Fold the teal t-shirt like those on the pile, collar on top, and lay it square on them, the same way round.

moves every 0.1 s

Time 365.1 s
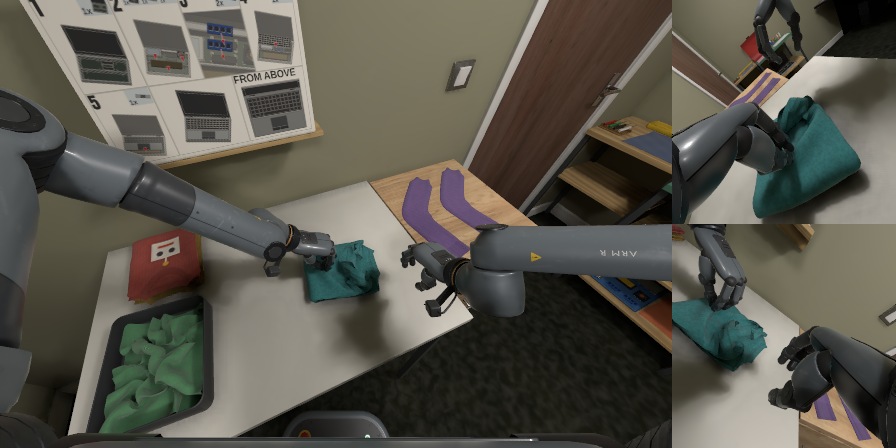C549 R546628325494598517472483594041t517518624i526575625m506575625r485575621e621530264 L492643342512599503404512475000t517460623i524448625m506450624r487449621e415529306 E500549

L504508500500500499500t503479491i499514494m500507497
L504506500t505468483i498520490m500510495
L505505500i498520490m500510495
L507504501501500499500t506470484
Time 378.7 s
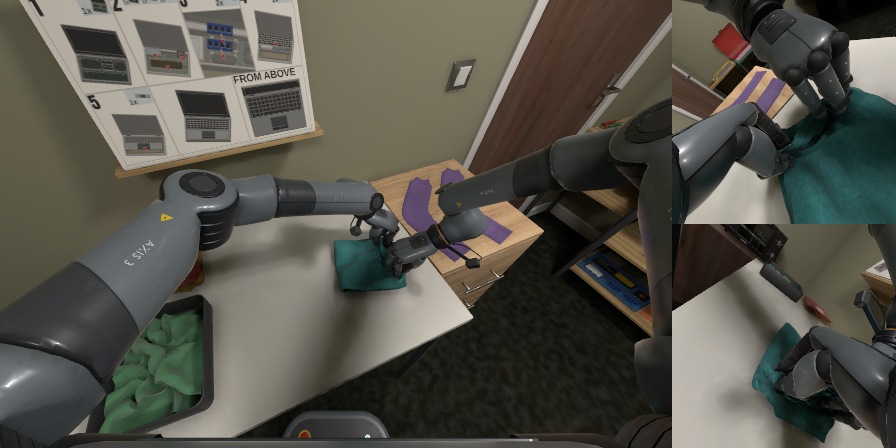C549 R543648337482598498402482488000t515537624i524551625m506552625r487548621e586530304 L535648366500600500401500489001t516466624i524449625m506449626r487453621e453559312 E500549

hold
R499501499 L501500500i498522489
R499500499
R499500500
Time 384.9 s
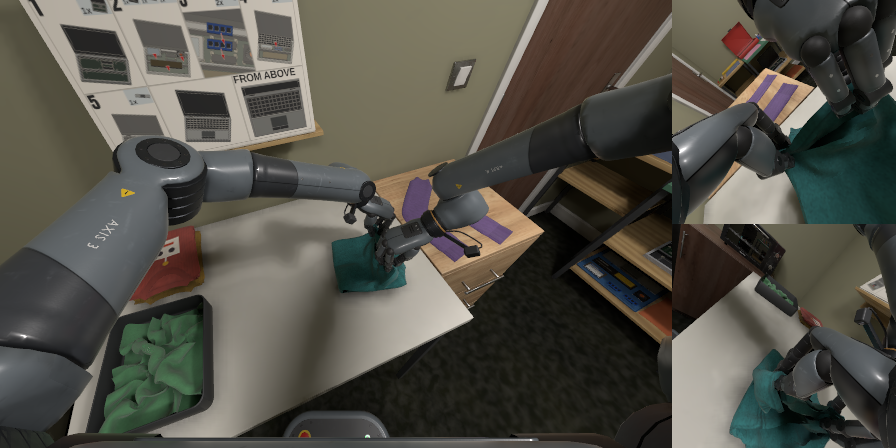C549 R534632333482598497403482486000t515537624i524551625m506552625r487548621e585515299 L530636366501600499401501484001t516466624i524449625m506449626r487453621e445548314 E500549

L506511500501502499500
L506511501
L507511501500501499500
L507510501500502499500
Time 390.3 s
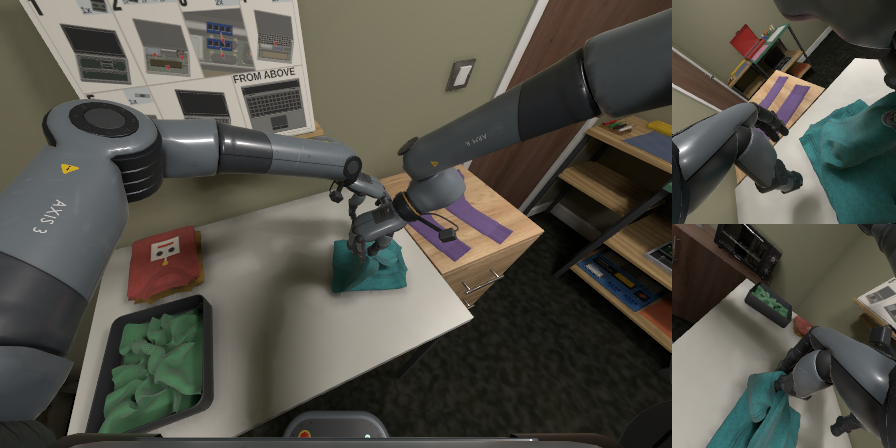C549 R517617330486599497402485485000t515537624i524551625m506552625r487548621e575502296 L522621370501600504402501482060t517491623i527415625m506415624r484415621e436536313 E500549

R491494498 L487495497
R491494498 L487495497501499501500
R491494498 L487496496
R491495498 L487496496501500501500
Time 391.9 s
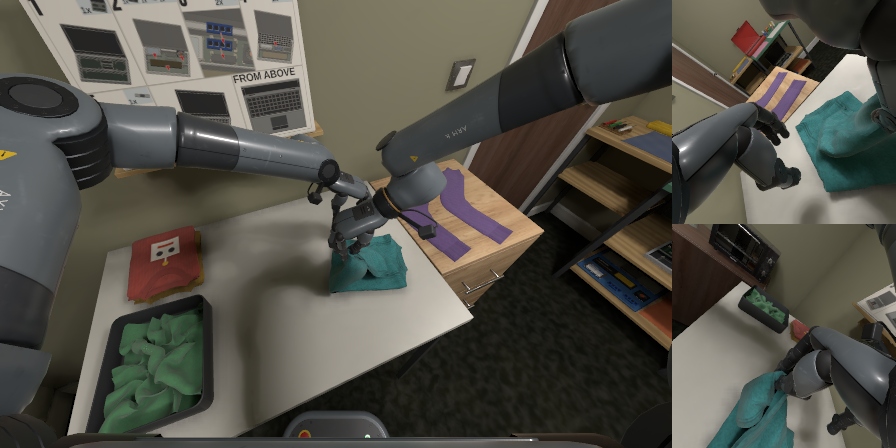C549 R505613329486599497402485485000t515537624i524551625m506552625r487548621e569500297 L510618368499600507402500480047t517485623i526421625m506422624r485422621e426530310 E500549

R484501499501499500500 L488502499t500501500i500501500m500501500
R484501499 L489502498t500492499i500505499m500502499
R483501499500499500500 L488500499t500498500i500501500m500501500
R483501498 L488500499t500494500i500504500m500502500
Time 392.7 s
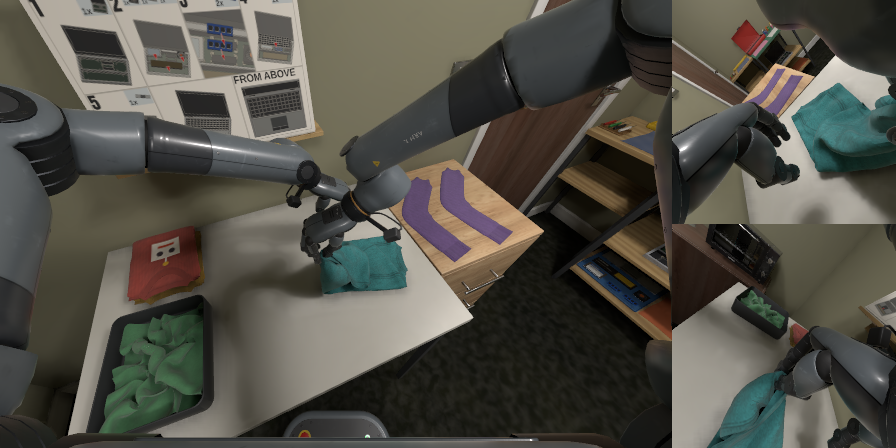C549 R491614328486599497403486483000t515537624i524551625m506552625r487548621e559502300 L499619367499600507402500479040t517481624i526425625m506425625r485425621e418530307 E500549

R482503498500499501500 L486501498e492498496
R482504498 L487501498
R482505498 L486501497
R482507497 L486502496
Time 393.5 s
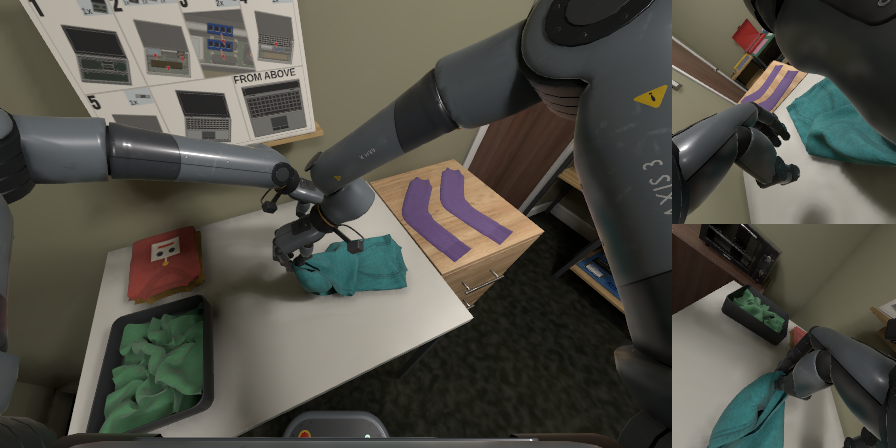C549 R475621326484599497403484481000t515537624i524551625m506552625r487548621e548509304 L487620364499600507402500478040t517481624i526425625m506425625r485425621e409530303 E500549

R483515497500500501500e487514505 L485502496
R483515497500500502500 L486501496499500500500
R484515496 L487501495499499500500
R485514496 L486502495
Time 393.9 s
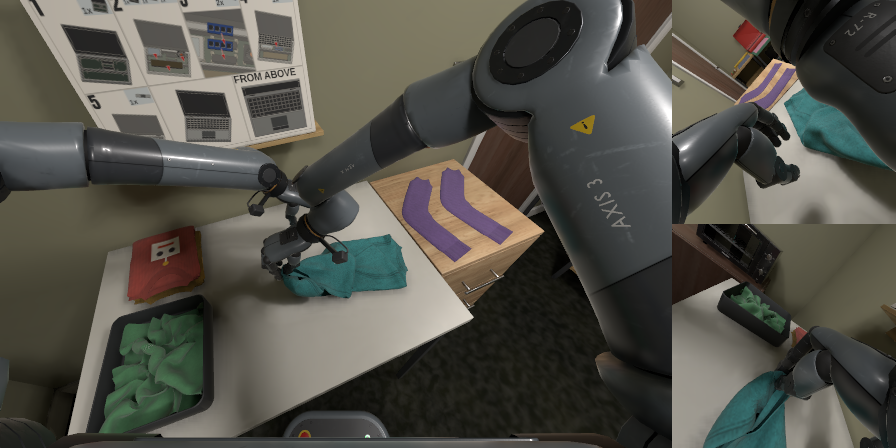C549 R467628325483598496403482481000t515537624i524551625m506552625r487548621e543515307 L480621362499600506403500478040t517481624i526425625m506425625r485425621e404530300 E500549

R485513496500500501500 L486502495
R484513495500499501500 L486501496499500500500e493498494
R485513495500499501500 L487502496e494497494
R486513494 L487502496499499500500e493499494
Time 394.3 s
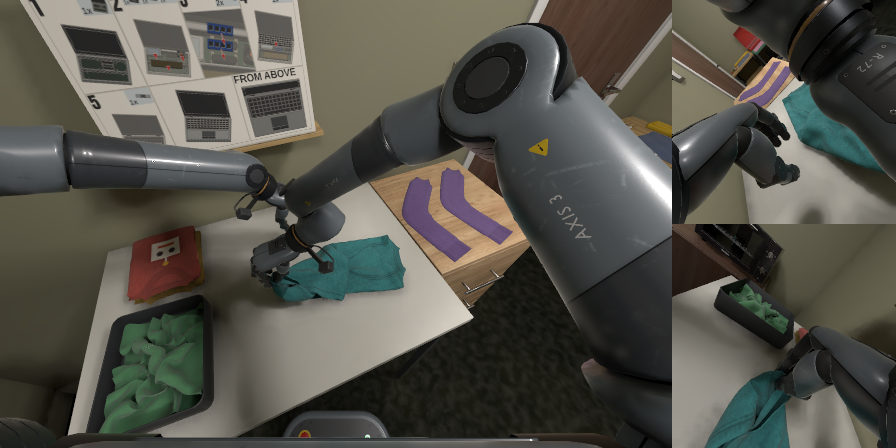C549 R461634323482598496404481480000t515537624i524551625m506552625r487548621e538522308 L474622361499600505403500477040t517481624i526425625m506425625r485425621e401529297 E500549

R487513494500500502500 L487502496e491502493
R487512493 L487501496
R487511493500499501500 L488501496
R487510493500499501500 L488501496499499500500
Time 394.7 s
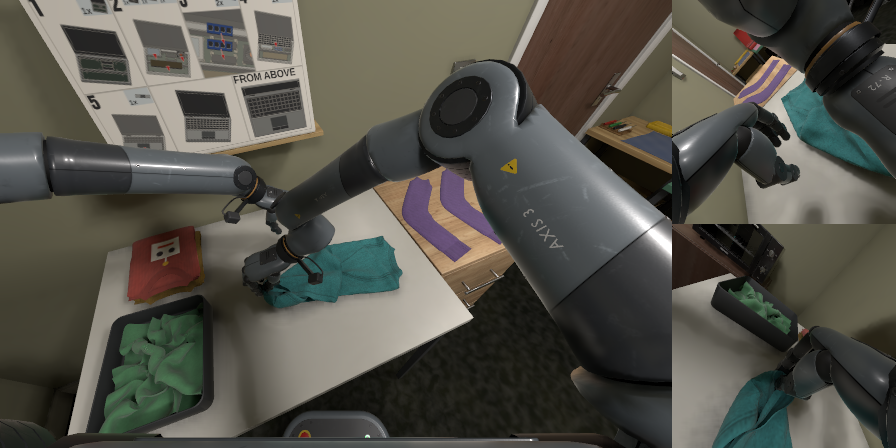C549 R455639320480598496404480479000t515537624i524551625m506552625r487548621e534528309 L468622359499600505403500476040t517481624i526425625m506425625r485425621e397530294 E500549

R488509493500499502500 L488502496
R489508493500499502500 L489502496
R489506492 L490502497
R490505491500499501500 L490501497
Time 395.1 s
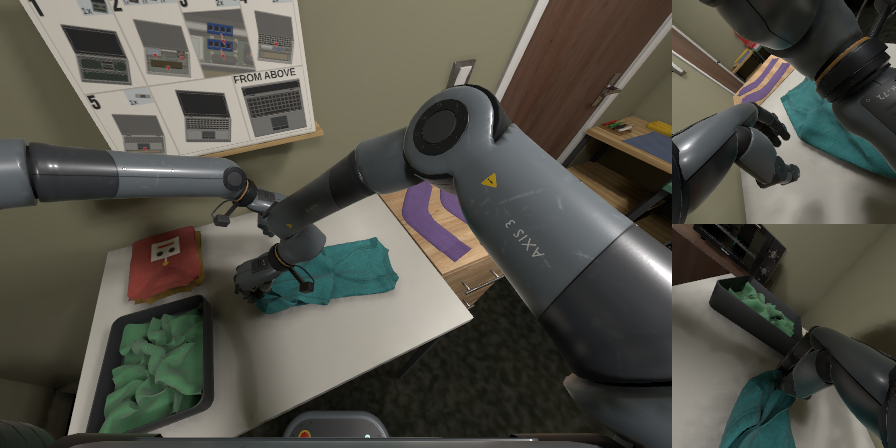C549 R449643317478597495405478478000t515537624i524551625m506552625r487548621e532533309 L463623357499600504403500476040t517481624i526425625m506425625r485425621e394531291 E500549

R490505491500498502500 L490501497
R491505491 L491501497499499500500
R492504491500499501500 L492501498
R494502494 L495501498
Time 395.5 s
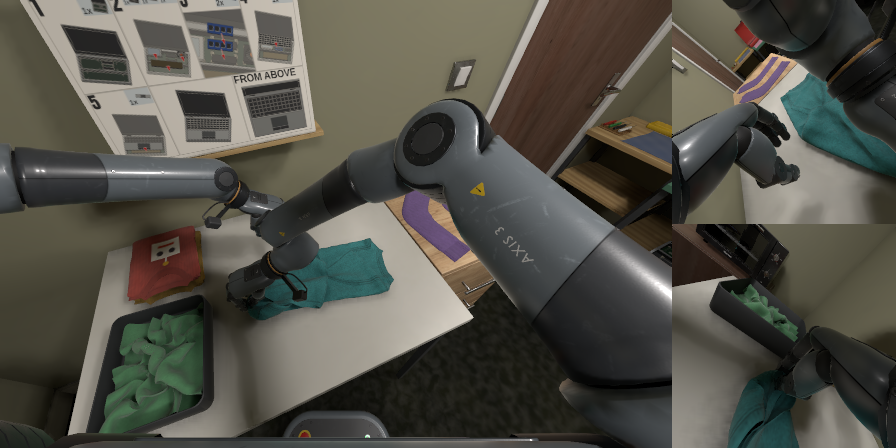C549 R445645313476597495406476476000t515537624i524551625m506552625r487548621e530536309 L459624356499600503403500475040t517481624i526425625m506425625r485425621e392531289 E500549

hold
hold
hold
hold
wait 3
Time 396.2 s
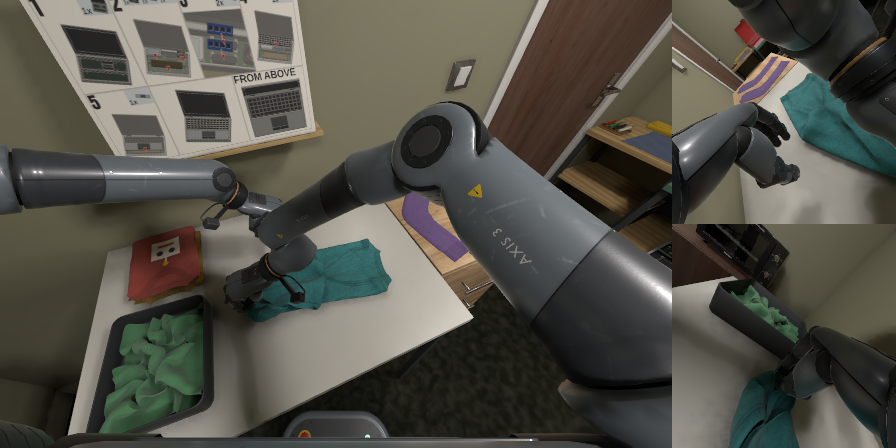C549 R445645313476597494406476476000t515537624i524551625m506552625r487548621e530536308 L459624356499600503403499475040t517481624i526425625m506425625r485425621e391531289 E500549

hold
R500501499499500502500t507536482i498477489m500488494
R500502499499500503500t505524489i499488494m500496496r499507501
R500502500499500503500t502500498i501509501m500511500r498518502
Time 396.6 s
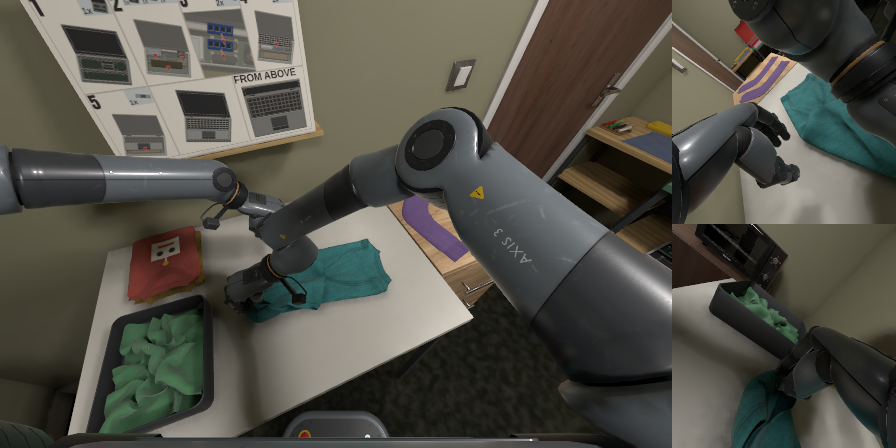C549 R444645313474596494407473476000t515537624i524551625m506553625r487549621e531538309 L459624356499600503403499475040t517481624i526425625m506425625r485425621e391531289 E500549

R500501500499500503500t502485500i502519500m500517500r498520501
R500501500499500504500t502482500i502519500m500514499r499512499
R499501499499500504500t501484501i501515499m500512500r499508498
R499501499499500503500t500494500i501506499m500506500r499506499
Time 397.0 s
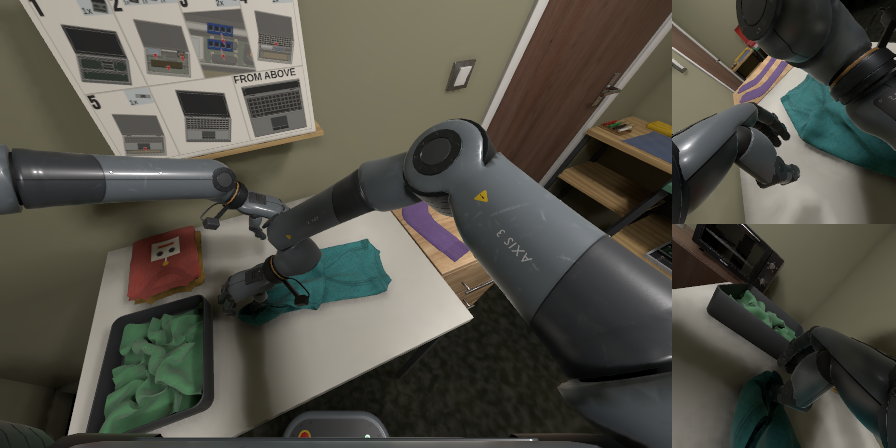C549 R444646312468595492408467477034t517522623i526572625m506571624r485569621e534541310 L459624356499600503403499475040t517481624i526425625m506425625r485425621e391531289 E500549

R499501499499499503500m500503500
R499500499499499504500r500502500
R498500499499500504500i500499500
R497500499499501504500
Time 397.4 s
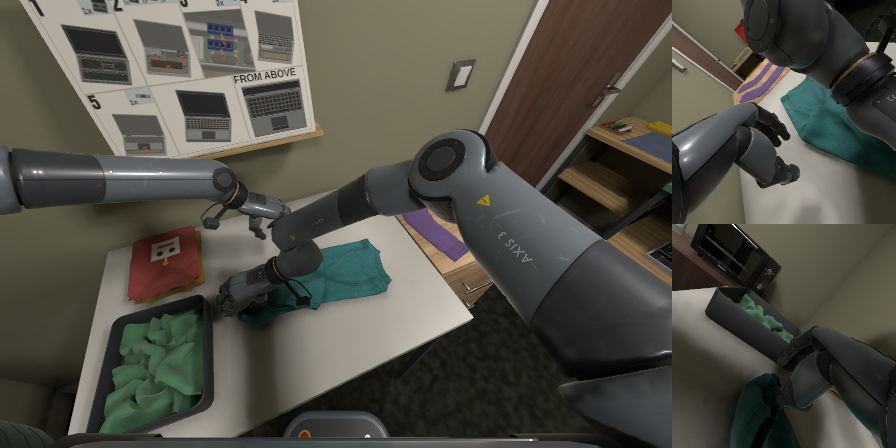C549 R443646312463593490410462477035t517521623i526572624m506572624r485572621e537545311 L459624356499600503403499475040t517481624i526425625m506425625r485425621e391531289 E500549

R497501498499500503500
R495500497499500503500
R493500496499500504500
R493500496499500504500
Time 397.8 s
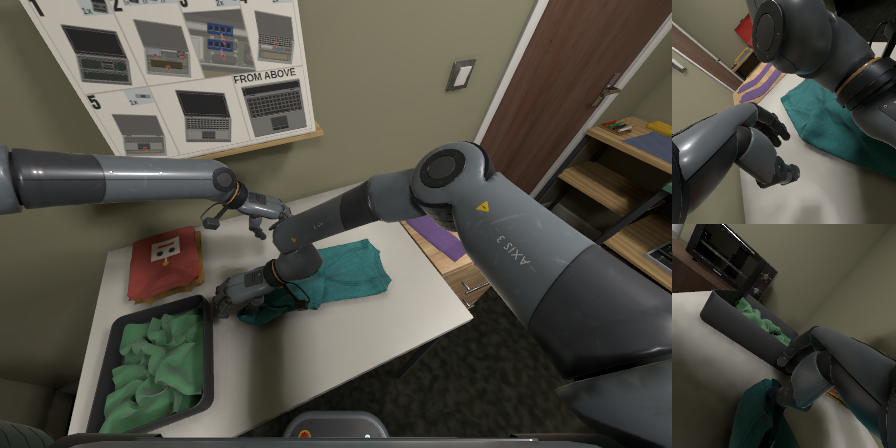C549 R440646311458590489413457478035t517521623i526572624m506572624r485572621e538549311 L459624356499600503403499475040t517481624i526425625m506425625r485425621e391531289 E500549

R494500497500500503500
R494500497500500503500
R494500497499500503500
R496500498499500503500
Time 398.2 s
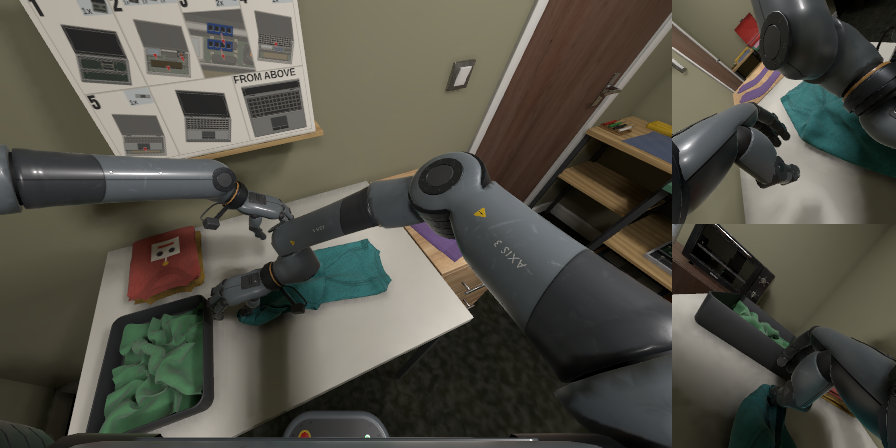C549 R438646310455589488414454478035t517521623i526572624m506572624r485572621e538552311 L459624356499600503403499475040t517481624i526425625m506425625r485425621e391531289 E500549

R498498498e500502500
R500494499500501500500e500493501
R500490499500502498500e498485501 Le501498501
R501487499501502497500e499482501 L499499500
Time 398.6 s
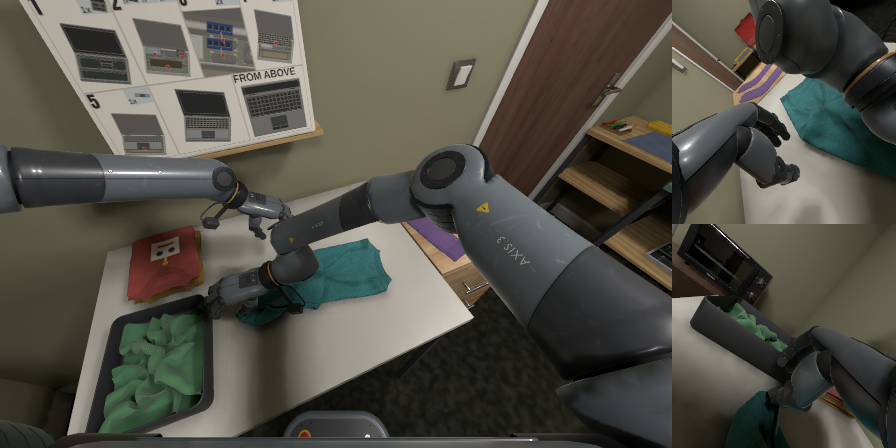C549 R437643309455589489414454479035t517521623i526572624m506572624r485572621e538550311 L459624356499600503403499475040t517481624i526425625m506425625r485425621e391531289 E500549

R501486499501502497500e499480501 L498499500
R503487498500504496500 L498501499
R506488499500506495500 L497500499
R511489500501507495500 L495501499
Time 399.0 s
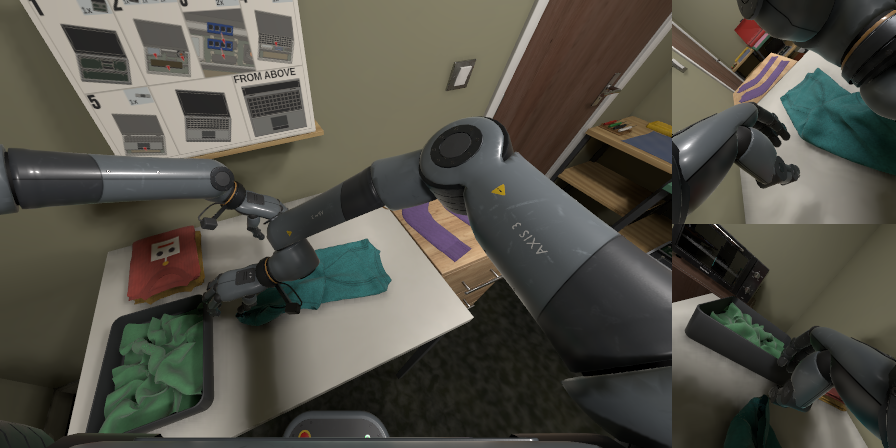C549 R439637309460592493410460485035t517521623i526572624m506572624r485572621e539541311 L458624356499600503403500475040t517481624i526425625m506425625r485425621e391531288 E500549

R515489501501506495500 L494501499499500500500
R518489501500506494500 L493501499
R520490502500506494500 L492501498
R522491503501507495500 L491501498
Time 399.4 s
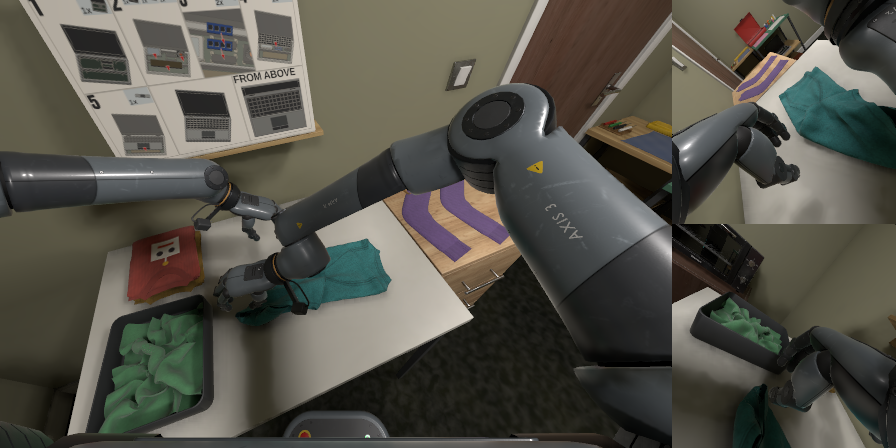C549 R448633310468595497406468494035t517521623i526572624m506572624r485572621e545533312 L454625355499600502403499475040t517481624i526425625m506425625r485425621e390532287 E500549

R522493503501507495500 L491501498
R521495503500506494500 L491501498
R520497503500506494500 L490501498499500499500
R519499504500507496500 L488502497
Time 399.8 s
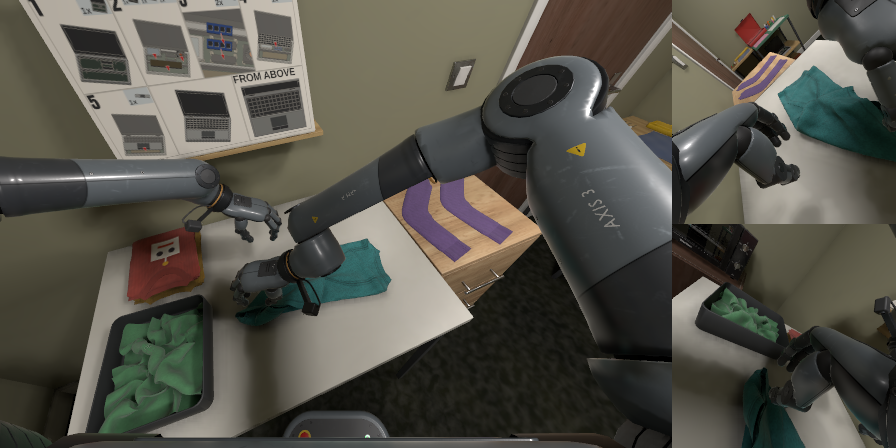C549 R457631311475597501403475503035t517521623i526572624m506572624r485572621e552527311 L450625354500600501403500475040t517481624i526425625m506425625r485425621e388533285 E500549

R518501504500507498500 L488502497e498498497
R519501504500507499500 L489501498e498498497
R519501504499507500500 L489501498
R519501504499508500500 L488502497
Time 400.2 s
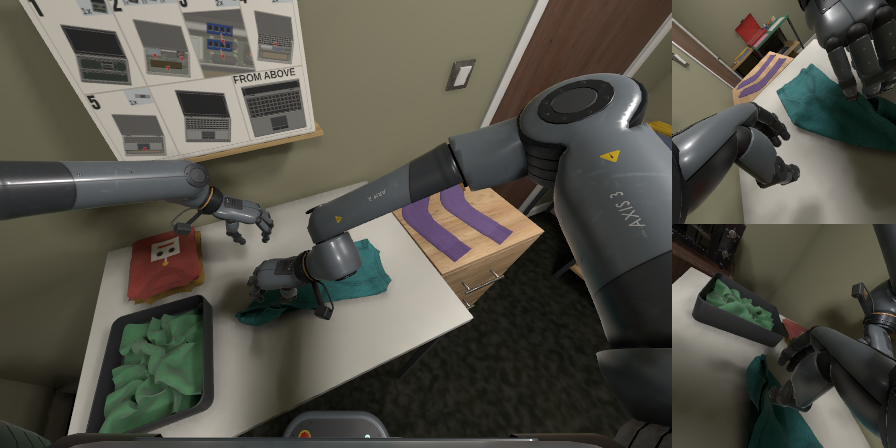C549 R465632313476597503404476514035t517521623i526572624m506572624r485572621e563531311 L445626353500600501403500475040t517481624i526425625m506425625r485425621e386533282 E500549

R518501504500508499500 L487502497
R517502504500507499500 L487502497499500500500
R517503504500507499500 L487501497
R518504504500507499500 L487501498
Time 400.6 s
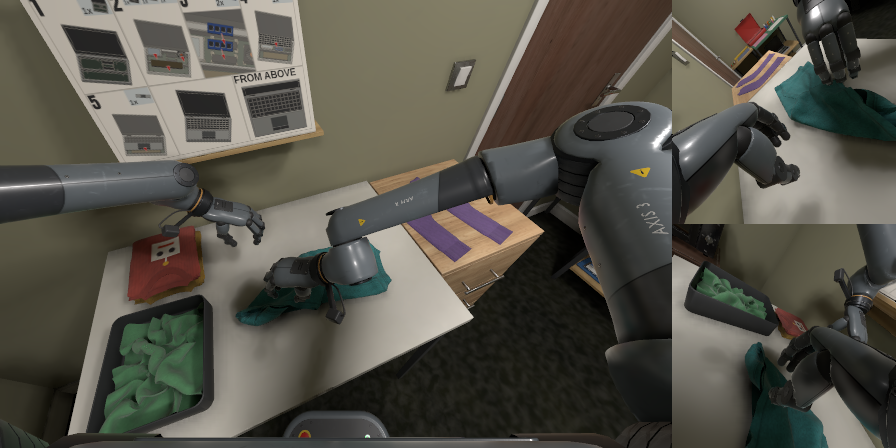C549 R472632315478597505406477524035t517521623i526572624m506572624r485572621e575536309 L440627352500600501403500475040t517481624i526425625m506425625r485425621e385533280 E500549

R518505504500507500500 L488502498
R518505504500507500500 L489501497
R517506504500507499500 L489501497
R516507504500506499500 L489501498
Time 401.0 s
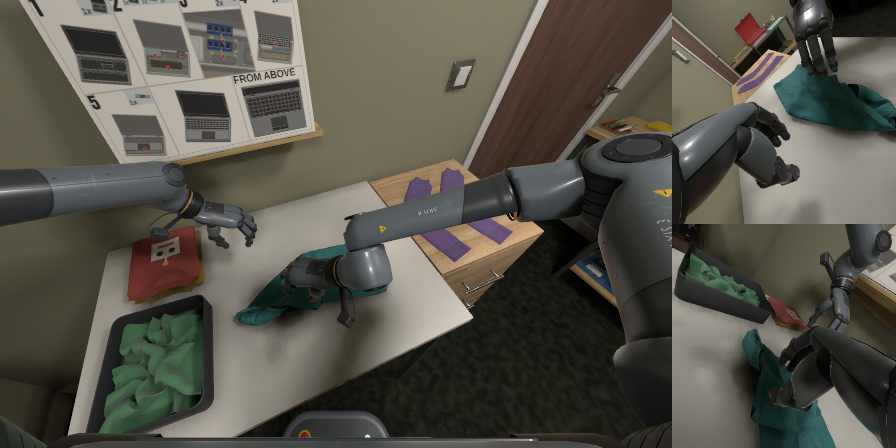C549 R480635317480598508409478535035t517521623i526572624m506572624r485572621e585543306 L434627351500600500403500475040t517481624i526425625m506425625r485425621e383534278 E500549

R515506504500506500500 L490502498499500500500
R510504503 L494501499
hold
R500500500500500499500
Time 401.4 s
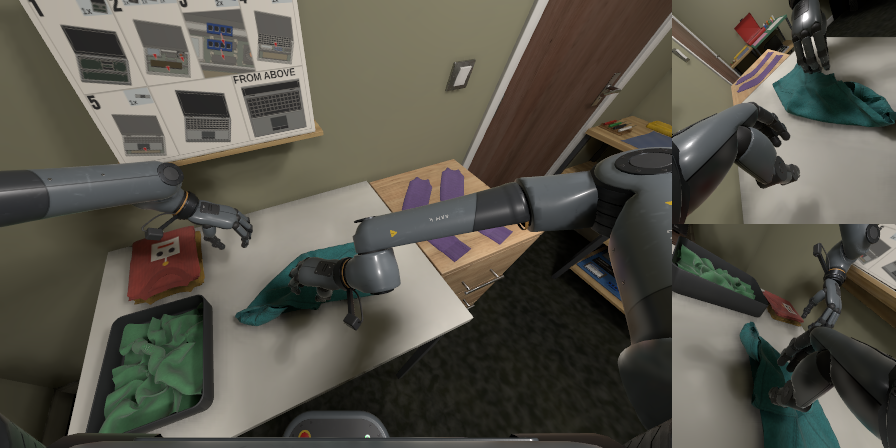C549 R484636318480598509410478539035t517521623i526572624m506572624r485572621e589546304 L432628351500600500403500475040t517481624i526425625m506425625r485425621e382534277 E500549

hold
R500500500
Ri500501500
R501502499499502500500
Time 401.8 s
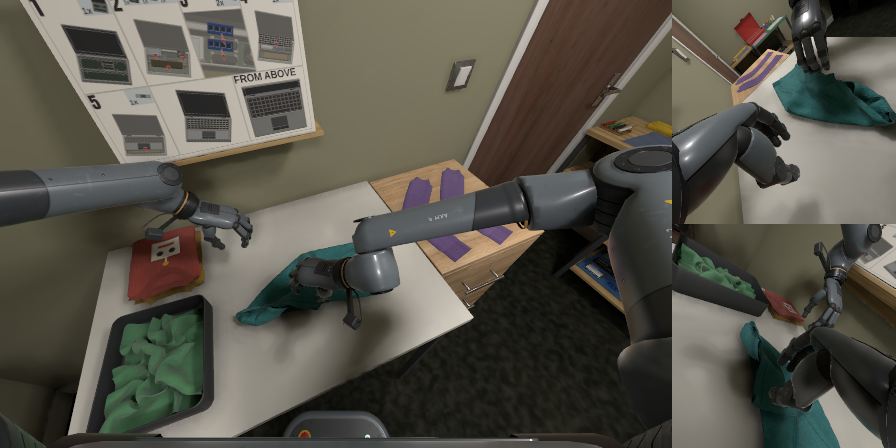C549 R484636318481598509410479539035t517521623i526572624m506572624r485572621e589545304 L432628351500600500403500475040t517481624i526425625m506425625r485425621e382534277 E500549

R501503498499504500500
R501505497499505499500
R501506497500506499500
R501507497500506499500
